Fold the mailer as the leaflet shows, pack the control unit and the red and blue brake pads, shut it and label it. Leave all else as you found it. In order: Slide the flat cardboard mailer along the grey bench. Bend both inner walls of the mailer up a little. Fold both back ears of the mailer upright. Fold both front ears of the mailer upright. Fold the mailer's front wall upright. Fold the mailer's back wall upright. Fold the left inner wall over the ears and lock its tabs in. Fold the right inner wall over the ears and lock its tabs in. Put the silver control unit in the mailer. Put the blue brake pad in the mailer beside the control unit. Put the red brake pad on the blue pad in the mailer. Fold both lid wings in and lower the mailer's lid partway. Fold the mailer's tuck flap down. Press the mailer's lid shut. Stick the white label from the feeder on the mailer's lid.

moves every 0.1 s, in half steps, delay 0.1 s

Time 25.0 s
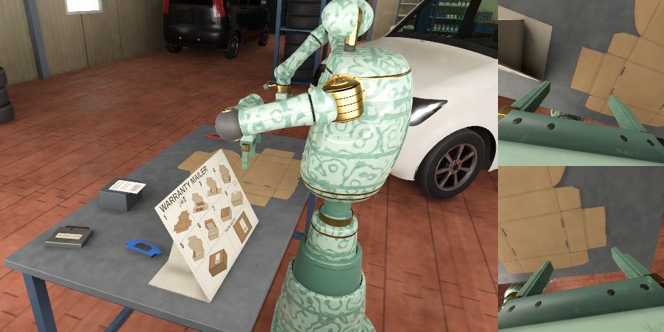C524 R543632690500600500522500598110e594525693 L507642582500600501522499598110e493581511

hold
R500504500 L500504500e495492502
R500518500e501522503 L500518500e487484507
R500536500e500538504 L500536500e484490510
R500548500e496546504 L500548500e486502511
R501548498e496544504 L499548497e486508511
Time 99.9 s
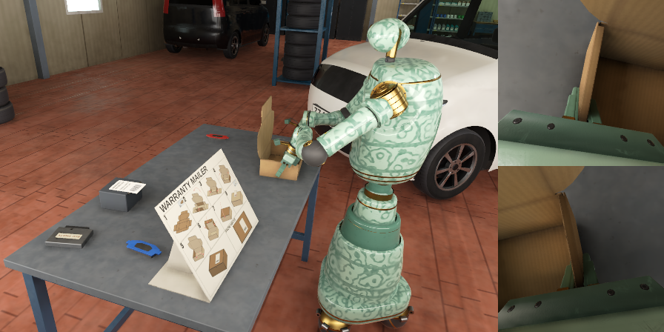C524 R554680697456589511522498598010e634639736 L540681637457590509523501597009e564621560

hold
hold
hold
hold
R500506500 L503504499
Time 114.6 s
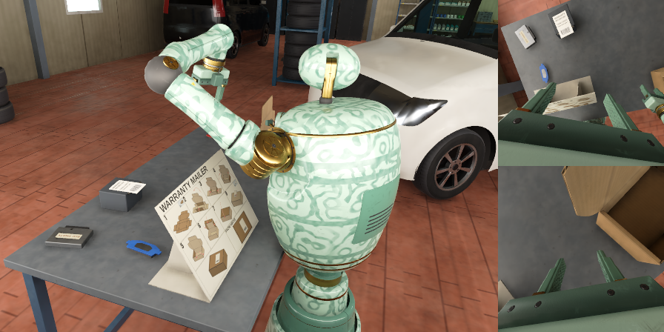C524 R525655614472590532574499568060e600643613 L466582554477597506571512570100e452543485

L402540491504476515500
L401540488503476517500
L400540490503474517500e476544490
L400540490504474515500e478544491
L400540490503476517500e482538496
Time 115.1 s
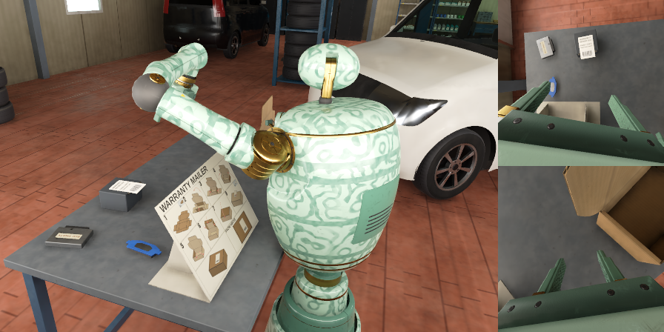C524 R524655614472590532574499568060e600643613 L438593552462593502550519584110e445553481

L403540489503476517500e484538496
L403542487504476515500
L405544484504478515500
L411548476504482513500
L419556466508484511500
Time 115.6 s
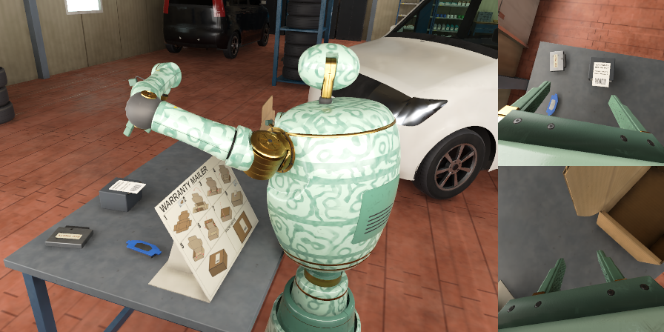C524 R524655614472590532574499568060e600643613 L411605549451587494527522594110e441564481

L429562458508488506500
L437566451510492503500
L444570447511494501500
L447570445509494500500
L447570445509494500500
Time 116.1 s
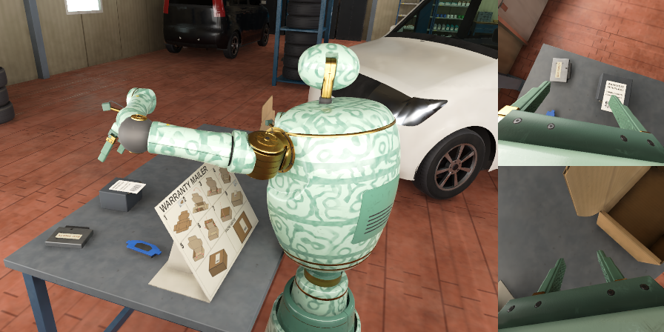C524 R524655614472590532574499568060e600643613 L391623538448585494515516598110e438577471

L447570445510494498500
L447570445510494498500
L447570445509494500500
L445570445511494501500
L446568446511496501500
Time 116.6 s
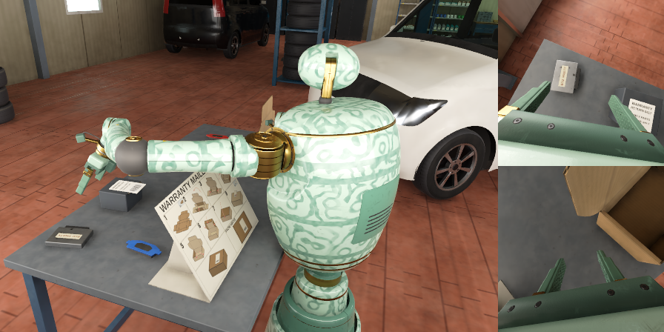C524 R524655614472590532574499568060e600643613 L376643523450586498509508599110e438587461

L453560452509496500500
L460550460506496501500
L472536470504496500500
L482522482504498500500
L491510491
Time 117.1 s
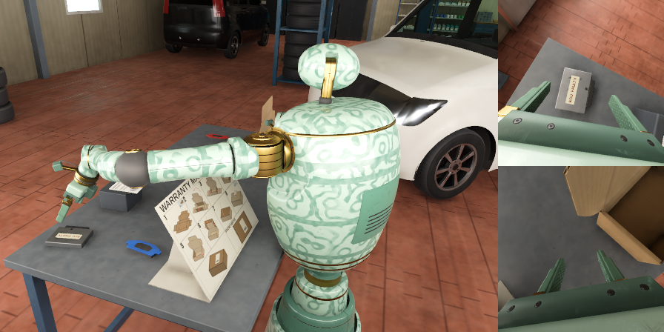C524 R524655614472590532574499568060e600643613 L364659511450587502505501600110e439593459

hold
hold
hold
L498534499e495506515
L496570500
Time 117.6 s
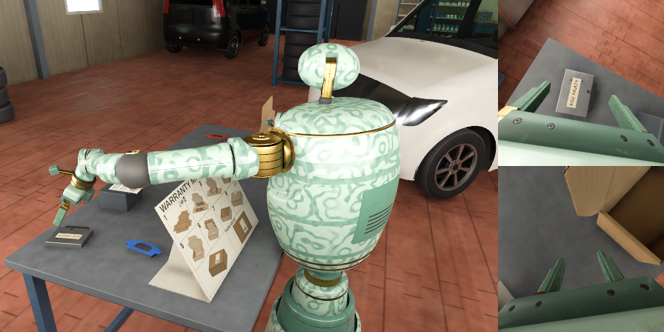C524 R524655614472590532574499568060e600643613 L363661510450587503505500600110e439593459

L496574500
L498564499499502502500
L501552498
L503544499
L502526501
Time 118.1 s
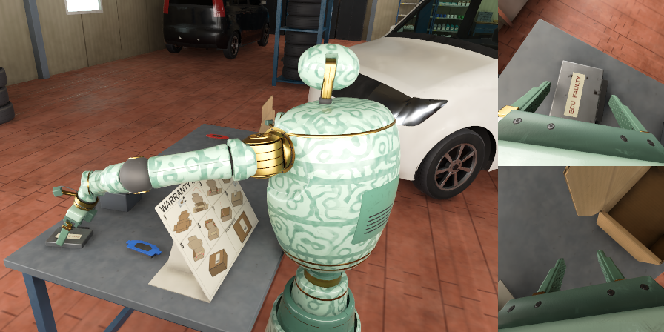C524 R524655614472590532574499568060e600643613 L362680510450586502506500600110e438600465

hold
hold
hold
hold
L498498499
hold
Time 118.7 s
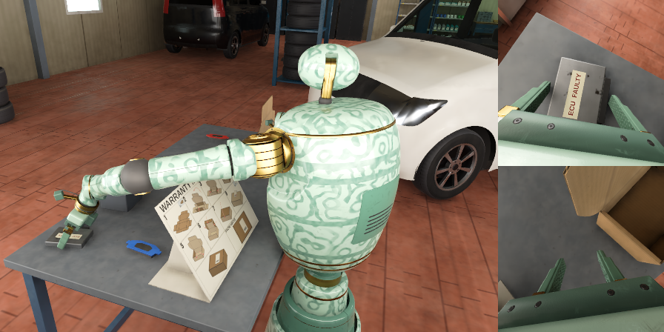C524 R524655614472590532574499568060e600643613 L362682510450586503506500600110e438602466

hold
hold
L503498499500500500460
L501498498500500500460
L500498500500500500460
L500498500500500500490
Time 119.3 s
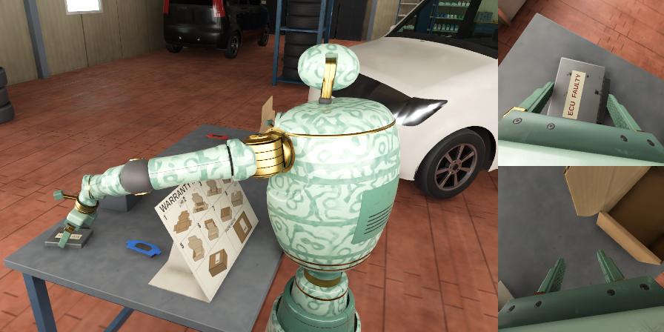C524 R524655614472590532574499568060e600643613 L362682510450586503506500600097e438602466

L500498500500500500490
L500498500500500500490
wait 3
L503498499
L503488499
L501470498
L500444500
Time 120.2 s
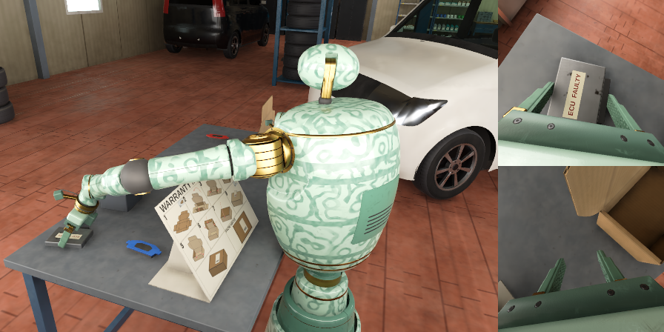C524 R524655614472590532574499568060e600643613 L362681510450586502506501600097e438601466

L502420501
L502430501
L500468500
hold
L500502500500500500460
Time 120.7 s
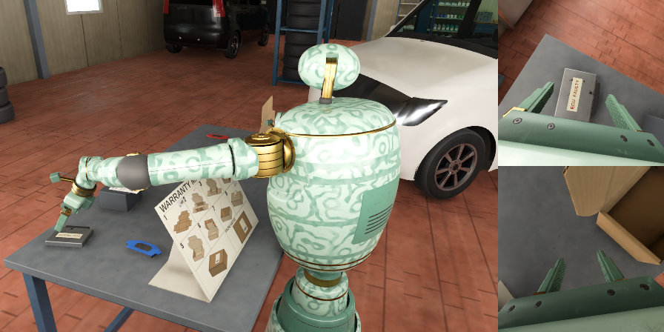C524 R525655614472590532574499568060e600643613 L362666510450586503506500600089e439596461

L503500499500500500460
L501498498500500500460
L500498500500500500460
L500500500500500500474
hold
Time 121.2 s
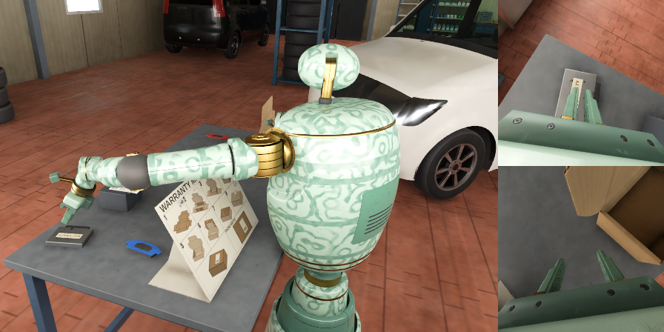C524 R524655614472590532574499568060e600643613 L362667510450586502506500600000e439596461

L501500498501500498540
L502504501501498494540
L502510505499496488540
L503514504500496487540
L502516501500498487540
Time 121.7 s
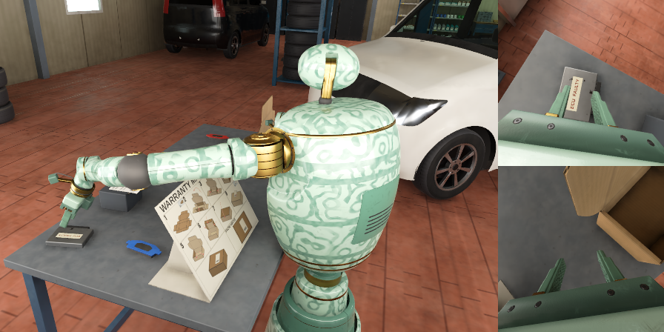C524 R524655614472590532574499568060e600643613 L362668511454589502504500600040e438596463

L503524499499500488540
L502532501500502491530
L500538500
L501542498
L501538498
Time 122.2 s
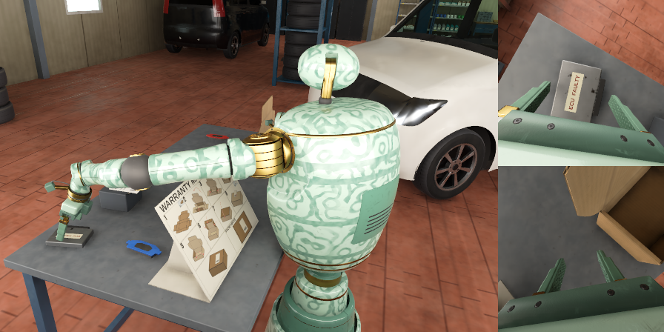C524 R524655614472590532574499568060e600643613 L362676511463593502504500600110e438601470

L501530498
L501518498
L502508501
hold
hold
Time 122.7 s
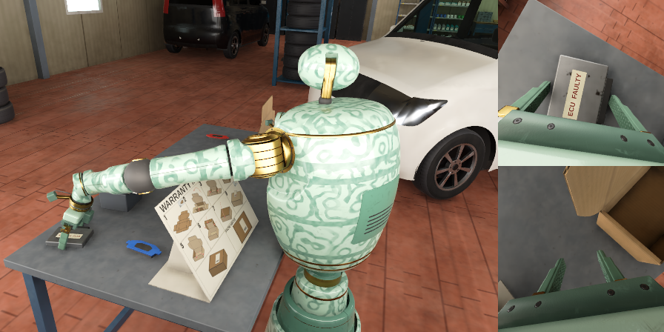C524 R524655614472590532574499568060e600643613 L362683511462593502504499600110e438604472

L500502500498500499460
L500500500498500499460
L499498497497500501460
L499498497497500501490
L499498497500498500490
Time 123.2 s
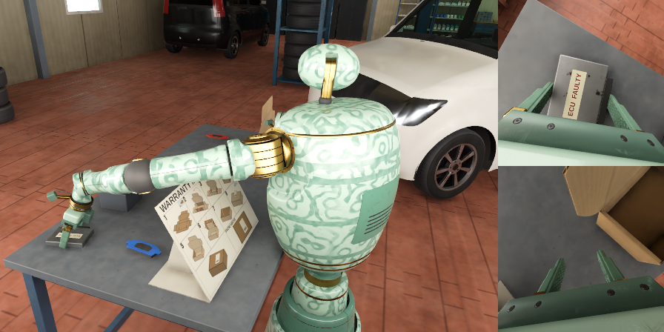C524 R524655614472590532574499568060e600643613 L362683511463593502504500600097e438605472

L501498498500498500490
hold
hold
hold
L500492500
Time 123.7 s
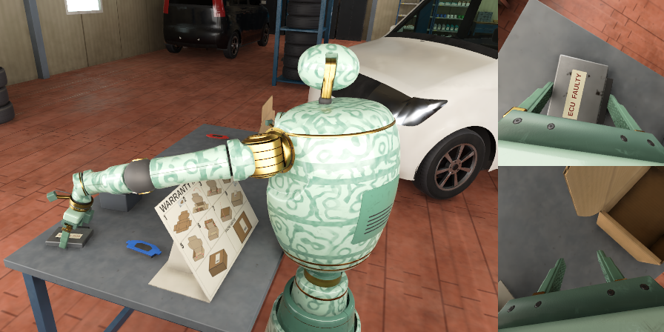C524 R524655614472590532574499568060e600643613 L362683511463593502503500600097e438604472

L501486498
L500476500
L502466501
L502456501
L503450499
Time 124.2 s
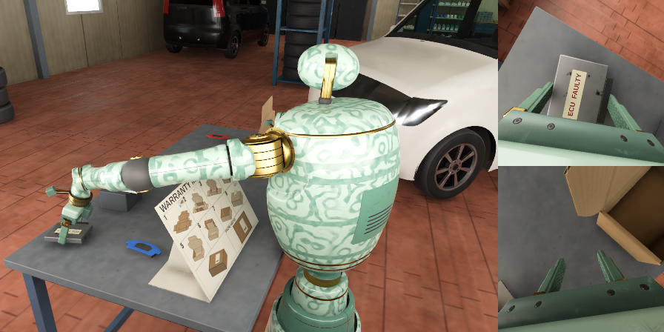C524 R524655614472590532574499568060e600643613 L362677511462593501503500600097e438602471

L502446501
L500450500
L500470500
hold
hold
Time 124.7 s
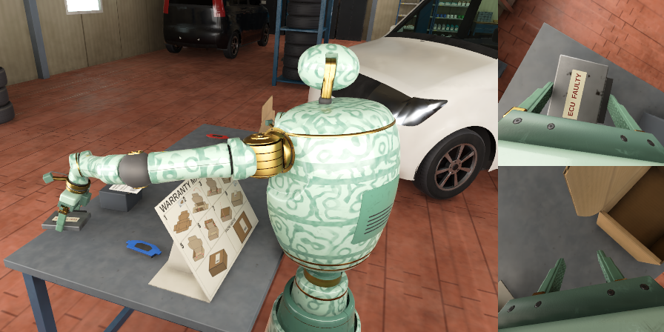C524 R524655614472590532574499568060e600643613 L362667511463593501503500600097e438597467

hold
Re508470529
Re515438555 Le499492502
Re516424557
Re513420551
Re508420547 L503496499
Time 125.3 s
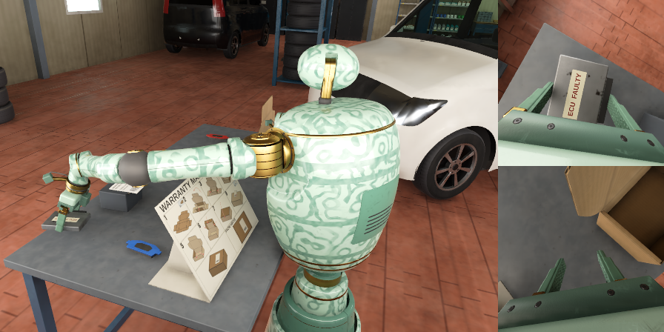C524 R524655614472590533574499568060e602632622 L362667511463593501503500600097e438596467

Re504420540
R502498501e501420534
Re498420526
Re496420522
Re491420518
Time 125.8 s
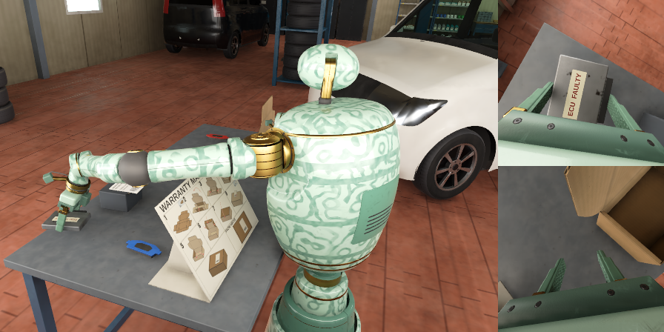C524 R524655614472590533574499568060e603610632 L362667511463593501503500600097e438596467

Re489420513
Re485416508
Re481420502
Re479422496
Re473416491
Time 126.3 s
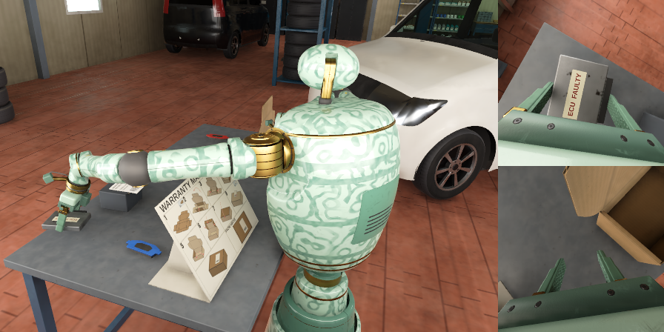C524 R524655614472590532574499568060e599588635 L362667511463593501503500600097e438596467

Re468412484
Re471426481 Le498502499
R502496501
hold
hold
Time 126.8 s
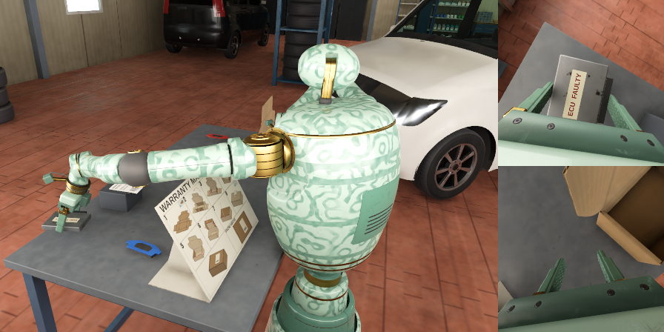C524 R524656614472590532574499568060e592570632 L362667510463593501503500600097e438597467

hold
R500492500e498490499 L501490503502502501500
R503452508499494502500e528464494 L493458523510502503500
R508410515501490503500e557450493 L490422542518504504500
R511392519501488503500e566450488 L510404543514502503500
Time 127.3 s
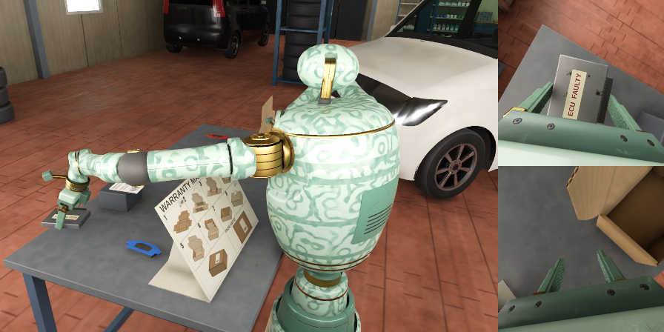C524 R524651615471590531572499569060e595566631 L361664513462592505504497600097e438595466

R510392521499486502500e566454484 L532404534507500504500
R507392521500484500500 L550416521499496502500
R507394521501480498500 L564422512494494499500
R507402521502472496500 L572422507489494499500
R507412521501464494500 L575424506487492500500
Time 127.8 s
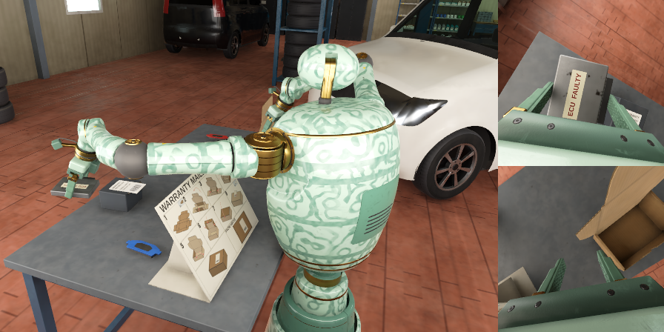C524 R527621621466590527561500579060e613554627 L371639521460591509503492600097e438586460

R508422520502462492500 L575426506487492500500
R506430519504464493500 L573426505487492498500
R506434519504464493500 L574426504487492498500
R506434519502464492500e504496497 L573424505487492498500e503456513
R508434520502462492500e498490495 L575424506487492500500e504448518
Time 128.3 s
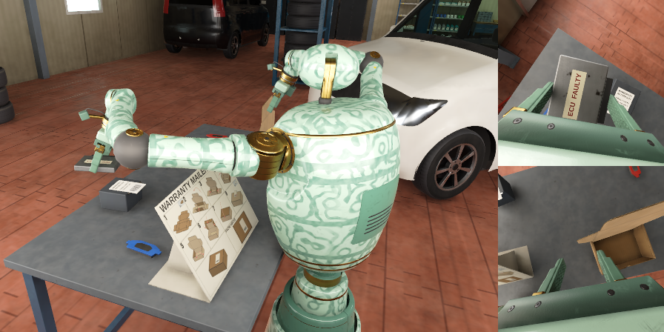C524 R528600626464592516530495595060e620553625 L391619522459591496496503600097e440579458

R509434518502462492500 L575424506485492499500
R507432517503464495500 L575424506485492499500
R505438516503466495500 L569430505487492498500
R504464509502480496500 L542456501
R501488503501494498500 L513484500
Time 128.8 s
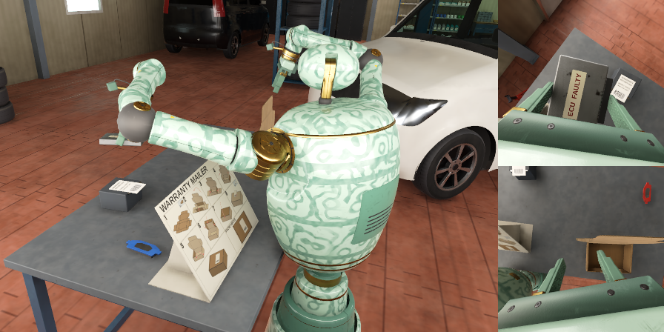C524 R530580632466594504492493599060e618550624 L413598524461590482488515598097e443561463

hold
hold
L503496499499500502500
hold
R504500500
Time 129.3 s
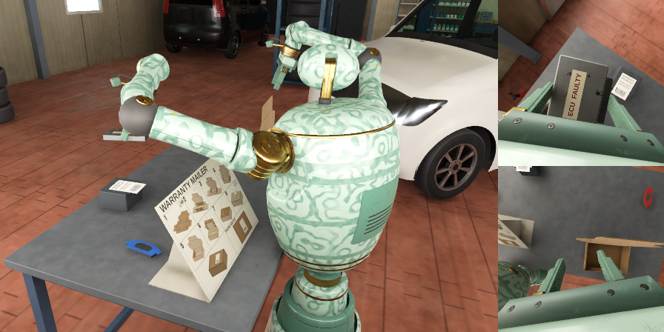C524 R530580632467594504491493599060e617549624 L413597524461590481488516598097e443561464

R504500500
hold
hold
B500500501
R501498498 B498499508
B495498521
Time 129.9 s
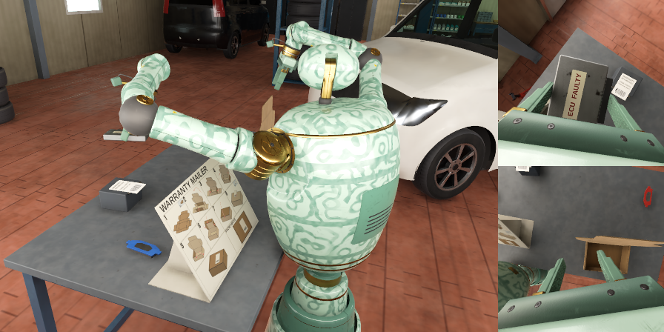C524 R530580632467594504491493599060e618550624 L413597524461590481488516598097e443561464

B492496535
B490495547
B488494557
B486493565
L503498499 B485492569
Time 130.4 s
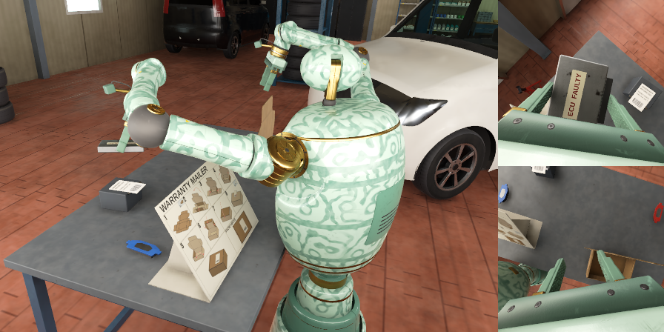C524 R514580621467594498474493596060e599550628 L418597494465590474471516594097e460561436

B484492570
B485493568
B487493561
B488494552
B491496541
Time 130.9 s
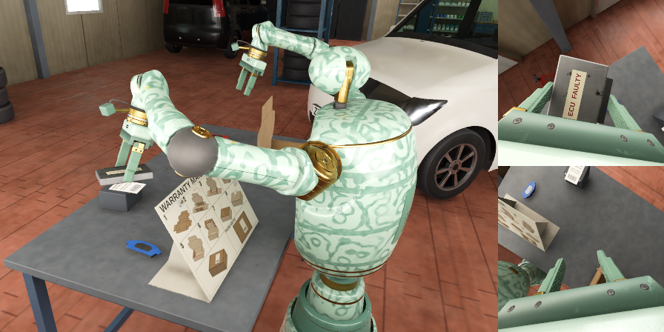C524 R497580601468594491453493588060e580549629 L432597455472590467450515585097e483561412

B494497528
B497498513
B499499508
B499496517
B499492530
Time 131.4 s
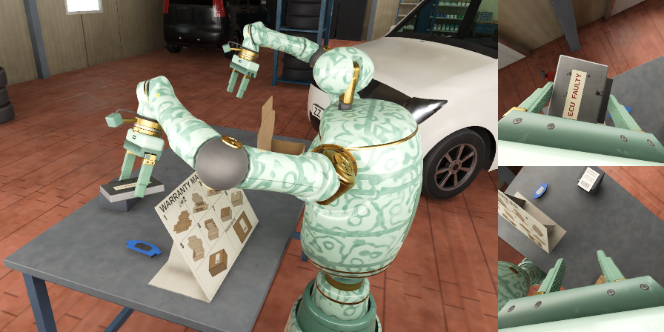C524 R491580593469594487444493583060e571549628 L440597441475590464442516580097e495561403

B498490543
B497488554
B497485562
B497483568
B497483571
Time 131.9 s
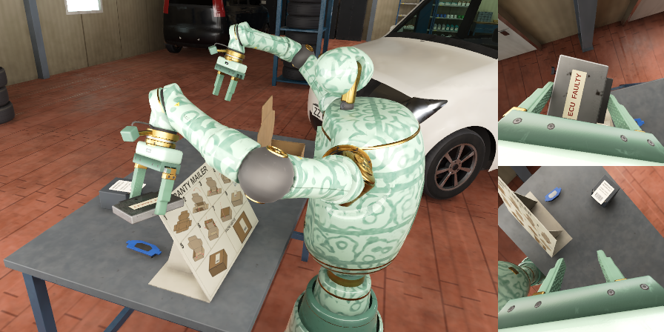C524 R479580579472594482431493572060e552550628 L456597421482590460429516568097e517561393

B497483571
B497483568
B498485562
B498487554
B498490543
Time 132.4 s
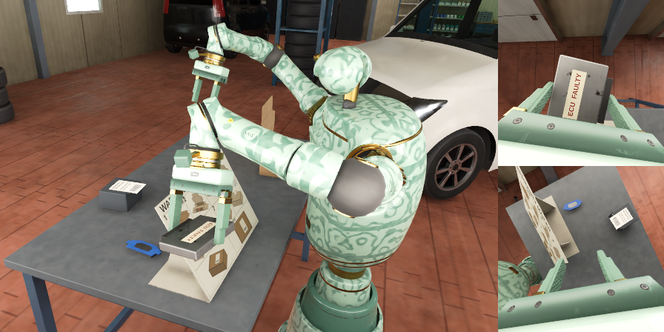C524 R466580556478594476414493551060e524549622 L485597398493590457413516548097e551561386

B498493530
B499496516
B500498509
B502497514
B504495526
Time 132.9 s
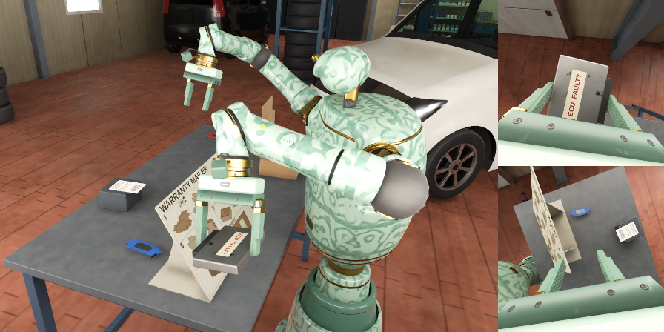C524 R463580546480594473409493542060e513549618 L498597391497590456409516538097e565561386

B506493540
B508490552
B510488562
B511488568
B511487570
